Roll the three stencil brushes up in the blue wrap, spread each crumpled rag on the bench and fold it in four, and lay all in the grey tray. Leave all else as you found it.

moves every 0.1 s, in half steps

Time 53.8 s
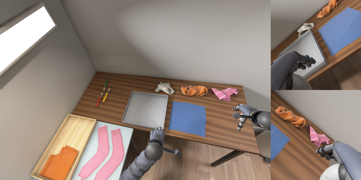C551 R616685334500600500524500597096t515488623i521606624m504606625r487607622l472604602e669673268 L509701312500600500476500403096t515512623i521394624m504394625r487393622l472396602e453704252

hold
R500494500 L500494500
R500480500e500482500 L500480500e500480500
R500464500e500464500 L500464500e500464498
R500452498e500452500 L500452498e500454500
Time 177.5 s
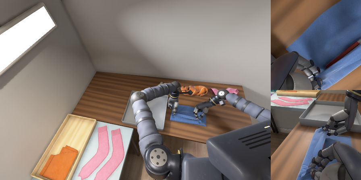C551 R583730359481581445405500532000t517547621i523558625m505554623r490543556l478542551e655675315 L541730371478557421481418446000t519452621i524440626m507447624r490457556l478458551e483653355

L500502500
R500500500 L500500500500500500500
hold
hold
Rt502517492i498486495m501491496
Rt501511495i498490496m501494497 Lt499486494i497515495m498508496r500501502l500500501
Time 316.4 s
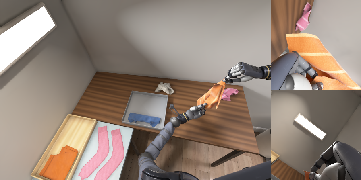C551 R594634363426567512434426512000t515540623i517553624m507545563r490543556l478542551e666613282 L584691364566425499435443449000t517460623i517446624m506455563r490457556l478458551e485717289

R522498499500502500500 L487488516532498513500
R522500499500502500500 L487488516532498511500
R522500499498502500500 L489488514532498511500
R522500501498504500500 L491488514532498511500
R520500501 L489486514532498511500
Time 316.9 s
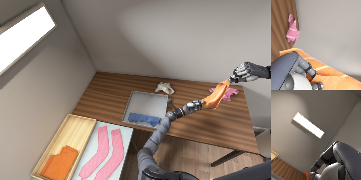C551 R600634363427567513435426515000t515540623i517553624m507545563r490543556l478542551e668613280 L582688367575436480442453433000t517460623i517446624m506455563r490457556l478458551e485714295

R520500499498502502500 L489486514532498511500e491484526
R518500499498502502500 L489486514532498513500e489484526
R520502501 L490488512532498513500e493486524
R520502503500502500500 L490486512532500511500
R520504503 L492486512532500511500
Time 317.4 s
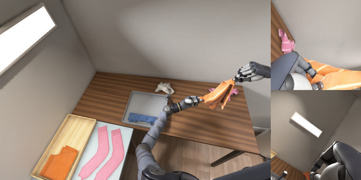C551 R606635363426566514436425517000t515540623i517553624m507545563r490543556l478542551e670614279 L579685370581453465448469421000t517460623i517446624m506455563r490457556l478458551e483711301

R518506501498502500500e508512496 L492486510532498511500
R518506501498504500500e510514496 L492484510532498511500
R518506503e508512496 L492484510532498511500
R518508503500502500500 L492484510532498511500
R518508503498502500500 L492486510532498511500
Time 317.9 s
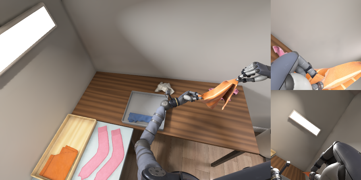C551 R610636364427566515436425519000t515540623i517553624m507545563r490543556l478542551e672617278 L577682372586474455451488413000t517460623i517446624m506455563r490457556l478458551e482707306

R518508503 L492484510532498513500
R518510503498502500500 L494484508532498513500
R518510503 L494484508532498511500
R518510503500504502500 L494482510532500509500
R520512503 L496482512532504509500
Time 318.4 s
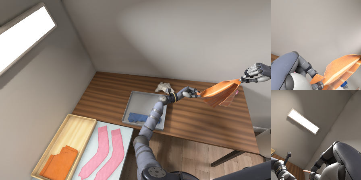C551 R615639365427566515437425521000t515540623i517553624m507545563r490543556l478542551e673619278 L575679374588498453453508412000t517460623i517446624m506455563r490457556l478458551e480702310

R520514503498504500500 L496482510532506509500
R520518503 L496482510532506509500
R520520505498502500500 L494482510532504509500
R520520505498502500500 L496480512532506507500
R518522505498504500500 L496480510534506507500
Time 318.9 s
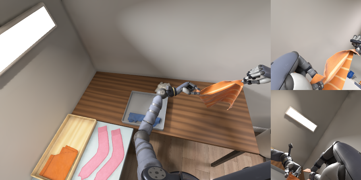C551 R621644366427566516438426524000t515540623i517553624m507545563r490543556l478542551e673622278 L574675377585519451447529420000t518460623i517446624m506455563r490457556l478458551e482697316

R520524505 L498480510534506509500
R518524503498504502500 L500480510532504509500
R516522505 L502480508532506507500
R516524507498504500500 L502482506532506507500
R514526507 L502482508532508509500e503470522
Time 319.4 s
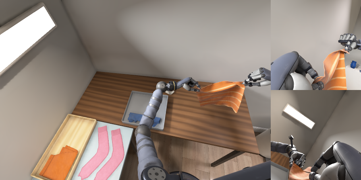C551 R625650367427566517439425527000t515540623i517553624m507545563r490543556l478542551e674625279 L574671380580538454441545433000t518460623i517446624m506455563r490457556l478458551e484691322

R514526505498502500500 L502482508532508509500
R512528504498504500500 L504480508532508507500
R512528506 L506482508532508507500t501474487
R512530506500504502500 L506482506532508507500
R512530506 L506482506532508509500
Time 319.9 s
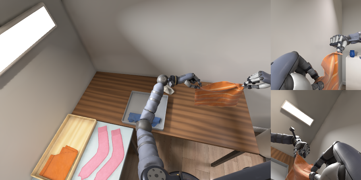C551 R629658369427566519440426530000t515540623i517553624m507545563r490543556l478542551e674630280 L575667382573558464432558455000t518460623i517446624m506455563r490457556l478458551e487683327

R512530506498504500500e498512508 L506482506530508509500
R508524506e496508508 L504484504526506507500
R506518504e496504504 L502490502518504505500
R502510502 L502494502510502500500
hold
